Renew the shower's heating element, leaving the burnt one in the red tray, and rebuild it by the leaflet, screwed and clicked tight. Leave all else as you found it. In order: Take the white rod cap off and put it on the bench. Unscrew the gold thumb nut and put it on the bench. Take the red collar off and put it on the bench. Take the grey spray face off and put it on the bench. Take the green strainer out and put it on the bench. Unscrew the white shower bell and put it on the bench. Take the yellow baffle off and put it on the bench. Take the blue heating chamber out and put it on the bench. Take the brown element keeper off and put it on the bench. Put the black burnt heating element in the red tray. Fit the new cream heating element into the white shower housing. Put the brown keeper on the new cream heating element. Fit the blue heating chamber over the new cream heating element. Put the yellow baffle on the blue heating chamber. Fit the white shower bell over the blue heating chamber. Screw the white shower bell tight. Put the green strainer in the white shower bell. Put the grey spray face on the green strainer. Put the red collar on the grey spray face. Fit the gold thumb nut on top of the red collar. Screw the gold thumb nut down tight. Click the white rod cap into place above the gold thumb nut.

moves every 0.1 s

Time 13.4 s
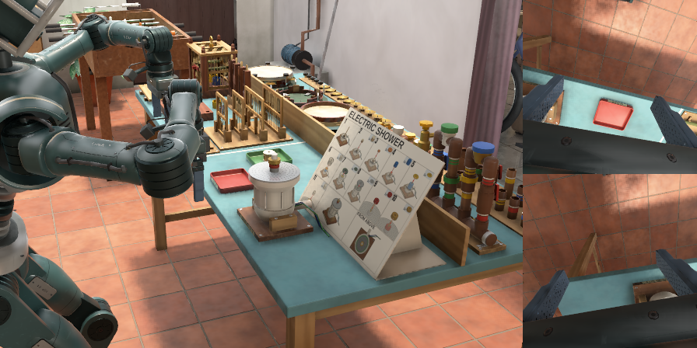C524 R460652565501600500462500592110e458607491 L435641643499600500462499592110e384591698

hold
B501501500
B502504500
B504508500
B506513500
B508517500
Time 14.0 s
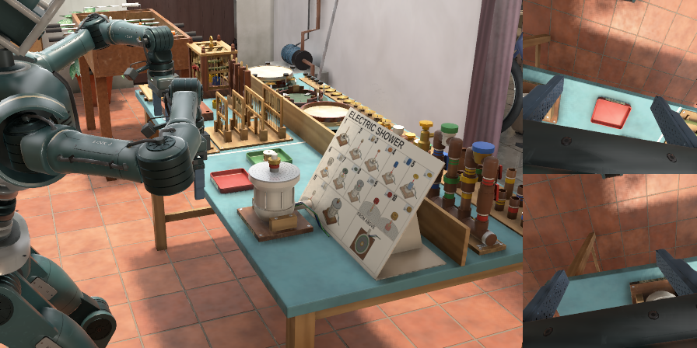C524 R461652568501600500462500592110e458607494 L435641646499600501462499592110e384591701

B510521499
B513524499
B514527499
B515530500
B516532499
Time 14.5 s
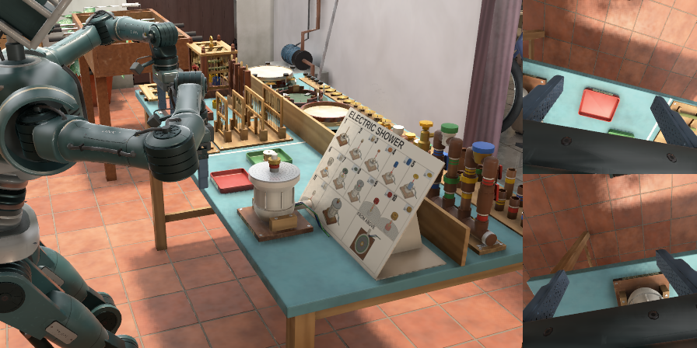C524 R462652583500600500462500592110e459607509 L436641661499600500462499592110e386591716

B518534499
B519536499
B519537500
B519538499
B519539499
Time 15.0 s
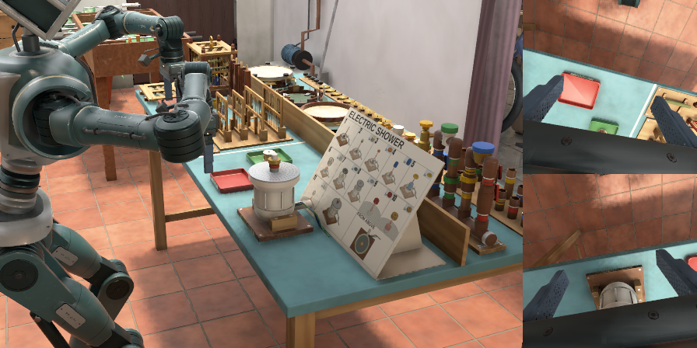C524 R463652605501600500462500593110e461607530 L438641683499600500462499593110e388591738

B519539499
B519538499
B519536499
B517534500
B516533500
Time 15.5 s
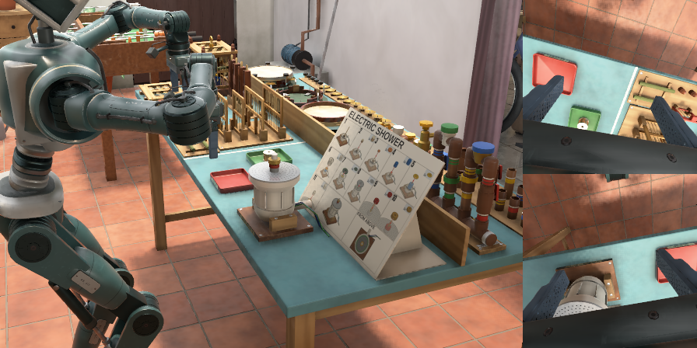C524 R465652627500600500462500593110e462607553 L440641705499600500462499593110e390591760

B515530499
B514528499
B513524499
B511521500
B509517500
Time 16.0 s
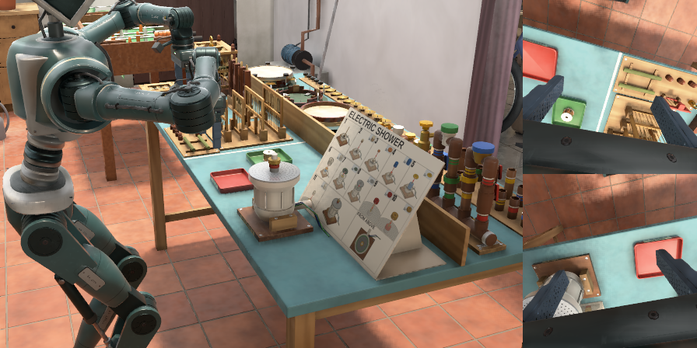C524 R466652643501600500463500593110e463607568 L442641721499600500463499593110e391591776

B507514500
B504509499
B502505500
hold
hold
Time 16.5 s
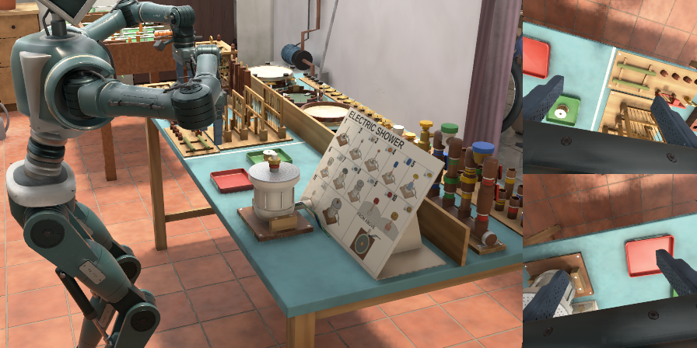C524 R467652647501600500463500593110e464607573 L442641726499600500463499593110e392591781

hold
R514498492500500500460 L492500511
R529496484500501500460 L483500523
R539494478500501500460 L477500532
R544493475500500500460 L475500535
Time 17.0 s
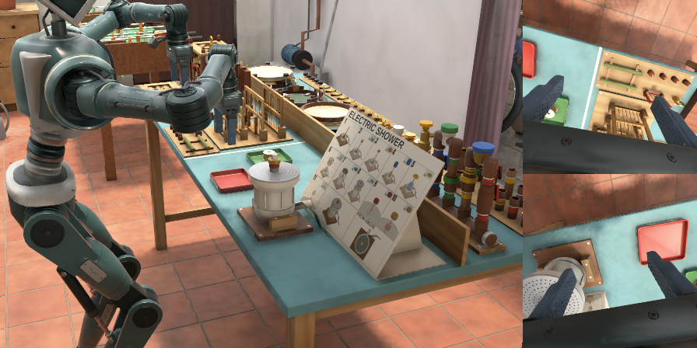C524 R479650640500600500463500593085e461607569 L435641736500600500463500593110e383593786

R549493472500501500460 L473500538
R549493472500501500460 L473500538
R548493473500501500461 L473500537e456508510
R547493474 L474500537e457508507
R539494478 L478500531e464508504
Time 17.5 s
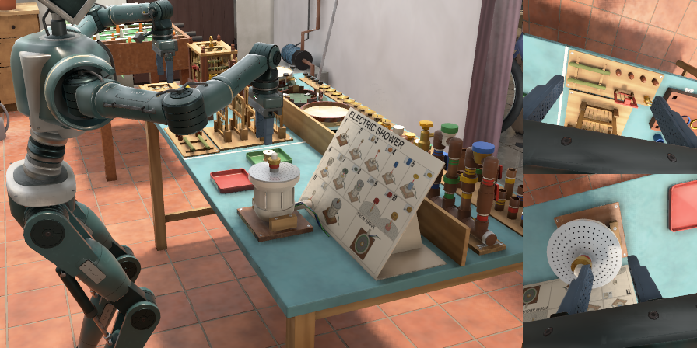C524 R504647624499600500465499594040e459607566 L421641756500600500463500593110e359599793

R530495484 L483500523
R516497492500501499500 L491500512
R506499497
hold
hold
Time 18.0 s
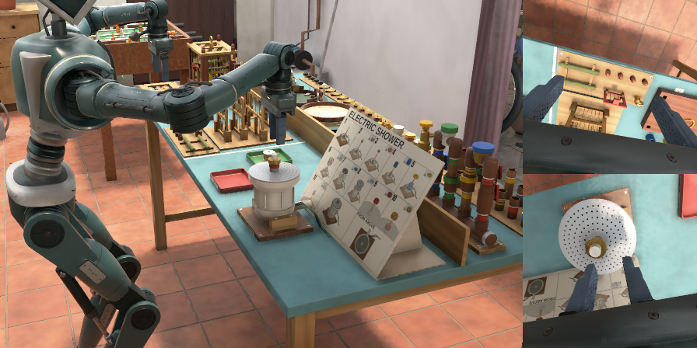C524 R510646621500600500466500594032e460606568 L418641761499600500463500593110e352601794

hold
hold
R497507492 L500500500
R494514484500499499500
R495519485
R497520493
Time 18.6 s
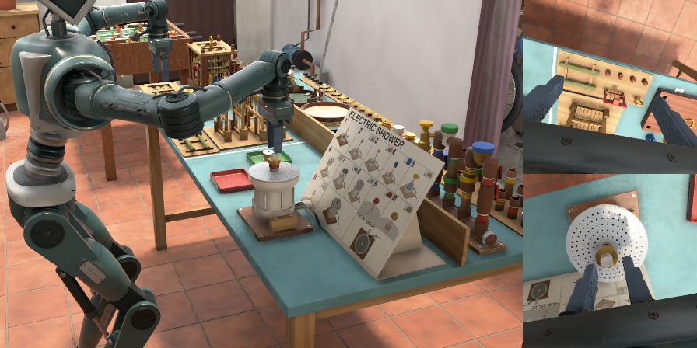C524 R508651616501600500465500594032e457608563 L418641761499600500463499593110e352601794

R500513499
hold
R500500500
R499500500500500500468
hold
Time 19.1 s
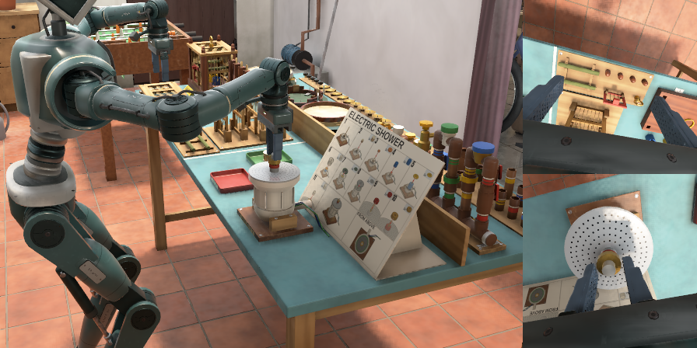C524 R508654616501600500465500594030e457609562 L418641761499600500463500593110e352601794

R500501500
hold
R500501501
hold
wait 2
R500495501
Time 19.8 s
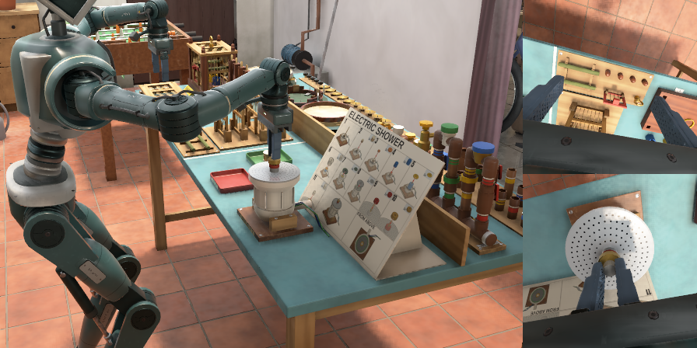C524 R508654616501600500465500594015e456609562 L418641761499600500463499593110e352601794

R500489501
R500484501500500500500
R499484501
R500493500e500493501
Re499495499
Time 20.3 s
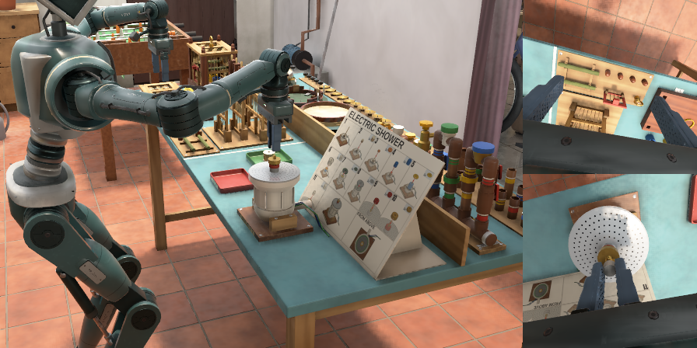C524 R508649616500600500465500594015e457607563 L418641761499600500463499593110e352601794

hold
hold
hold
hold
R501496506
R502495514
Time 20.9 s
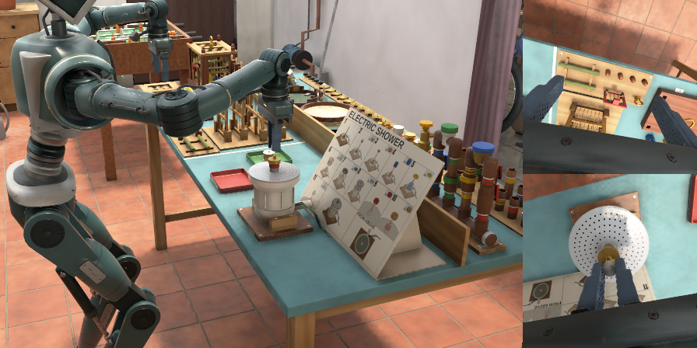C524 R508648617500600500465500594015e457607564 L418641761499600500463499593110e352600794

R505505528
R506519540
R506528547
R505532548
R505536545
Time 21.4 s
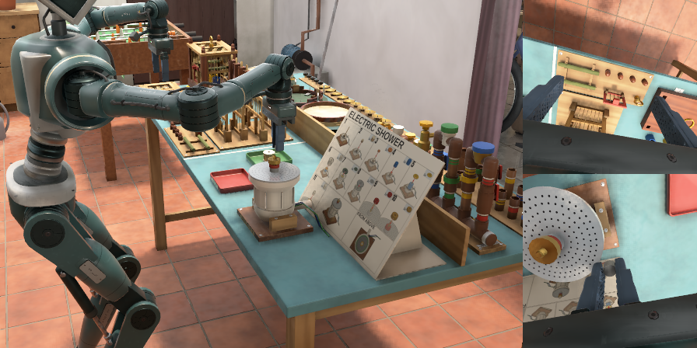C524 R512658637500600499465501594015e466610578 L418641761499600500463499593110e352600794

R503539542
R502545536
R501549527
R501554518
R501554510
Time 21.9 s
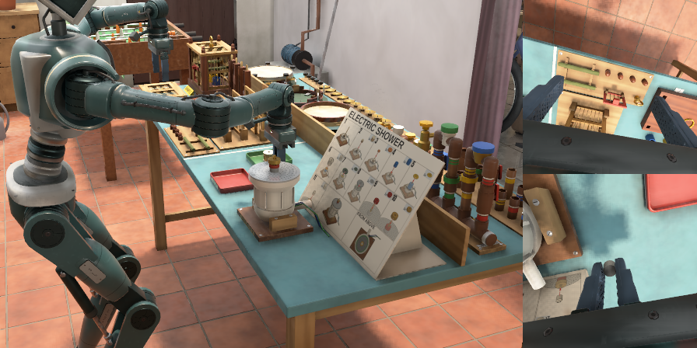C524 R513683654500600499465500594015e471620593 L418641761499600500463499593110e352600794

R500548504
R500537501
R500521500
R500510500500501500517
R500503500
